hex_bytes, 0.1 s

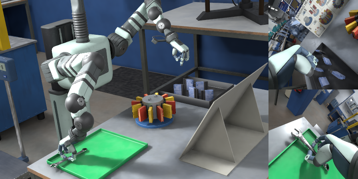R -323 777 1293, -3 100 -6, -77 1 64, 6, tips 18 25 90, 19 50 92, 5 38 53, -9 36 47. L 169 604 1797, 1 100 1, -77 0 64, 0, tips 18 -37 68, 15 -40 105, 5 -37 63, -8 -33 56. Base. Camera 784, -3 37 93, 100 9 0

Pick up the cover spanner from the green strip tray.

800800800800800800D0C7F27ED8087F781E8018007FA8218067F381B800800800800800800FFF800800800800800800800800800800800800800800800
